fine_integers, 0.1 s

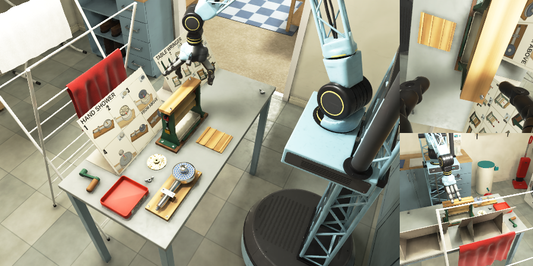R 660 9 290, 2 0 -100, 98 22 2, 114, tips 0 -73 176, 30 125 157, 0 65 178, -30 124 157. Camera 64 1009 1160, 34 -60 -73, -87 -49 0
66006,946,28967,19556,24366,180,11402,0,-7267,17621,3034,12509,15667,0,6465,17780,-3034,12437,15727

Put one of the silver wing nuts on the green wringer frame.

64184,-2701,28254,18787,24971,145,9718,0,-6518,17522,3034,12500,15678,0,5268,17779,-3034,12457,15708
